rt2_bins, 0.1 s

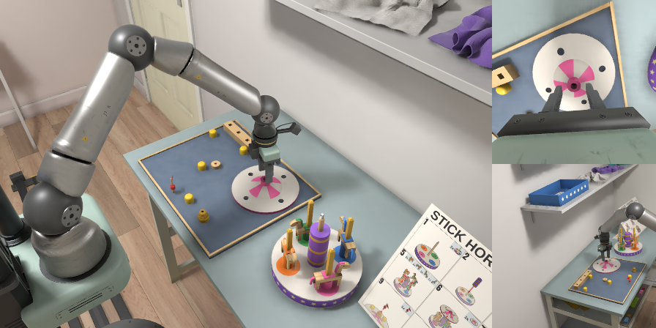R 590 -7 856, 0 0 -100, -26 -96 0, 46. Camera 55 -749 1708, 40 63 -67, 83 -56 -3

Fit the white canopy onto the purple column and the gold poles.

0 128 128 128 128 128 128 148
